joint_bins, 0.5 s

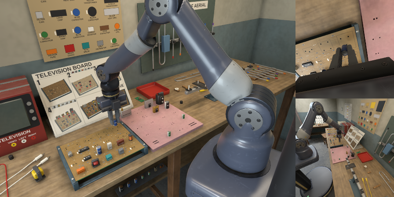R joints -8 49 80 0 51 25, 554 73 72, 0 0 -100, -28 -96 0, 16. Torso joints 525. Base. Camera -31 540 564, 57 -67 -47, -78 -63 -4

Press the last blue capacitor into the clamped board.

89 136 113 128 135 168 1 128 128 128 128
